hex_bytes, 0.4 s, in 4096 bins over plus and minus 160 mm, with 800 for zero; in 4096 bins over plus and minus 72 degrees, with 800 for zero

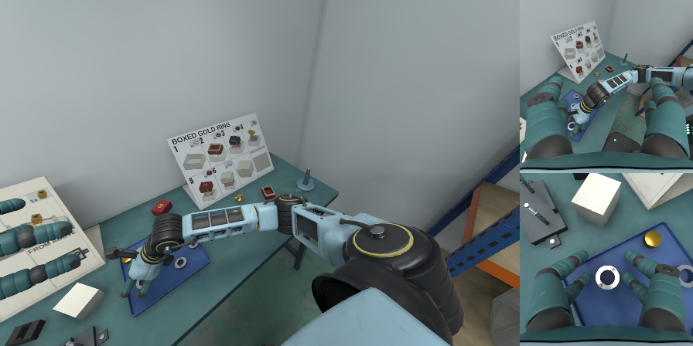R -339 523 188, -61 78 -14, -23 0 97, 47, tips 19 -32 131, 19 31 131, -19 32 131, -19 -32 131. L -254 173 109, 42 39 81, 91 -17 -39, 112, tips 19 66 131, 19 -66 131, -19 -66 131, -19 66 131. Base. Camera 563, 0 63 78, 100 0 0

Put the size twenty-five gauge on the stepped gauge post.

7CD80384380080080092F800800800800800800800800800800800800800800800800800800000800800800800800800800800800800800800800800800
